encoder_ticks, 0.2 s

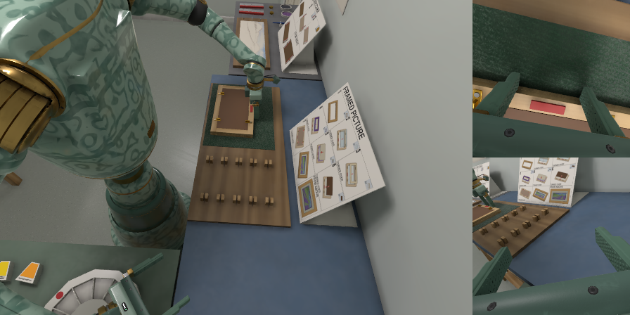R joints -40 33 26 96 -64 71 -129, 276 -386 139, 72 67 -18, 68 -73 1, 110. L joints 55 50 -81 81 -135 69 17, 478 343 38, 14 -1 -99, 0 -100 1, 80. Torso joints 427. Base. Camera 412 -511 799, -1 60 -80, 100 7 4
1599,2420,2340,3145,1314,2853,575,110,2676,2621,1122,2969,508,2835,2239,80,427,0,0,2048

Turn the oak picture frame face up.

1598,2420,2340,3145,1314,2853,575,110,2667,2653,1097,3028,488,2813,2299,80,427,0,0,2048
